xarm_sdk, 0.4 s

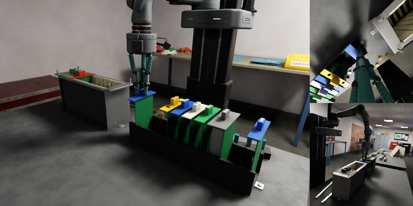R 549 13 189, -1 0 -100, 0 -100 0, 20. Base. Camera 1069 476 408, -74 -57 -36, -62 79 2
arm.set_servo_cartesian([549.0, 12.7, 189.2, 179.9, 0.4, 0.1])
arm.set_gripper_position(132)
base.move(0.0, 0.0, 0.0)

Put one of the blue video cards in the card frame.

arm.set_servo_cartesian([549.1, 13.1, 218.7, 179.9, 0.4, 0.1])
arm.set_gripper_position(0)
